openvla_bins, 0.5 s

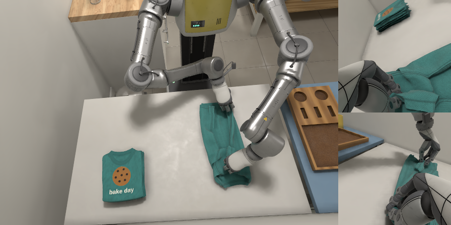R 305 -41 1010, 41 38 83, 9 89 -45, 0, tips 19 53 130, 27 63 136, 6 62 134, -11 56 132. L 280 221 876, 18 39 90, 89 -46 2, 0, tips 19 -51 131, 28 -62 136, 7 -62 135, -11 -56 131. Base. Camera 938, -8 -44 -89

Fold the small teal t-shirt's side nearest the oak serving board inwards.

128 128 129 128 122 131 0 128 128 128 128 128 128 128 128 128 128 128 128 128 130 130 127 127 128 0 128 128 128 128 128 128 128 128 128 128 128 128 128 128 128
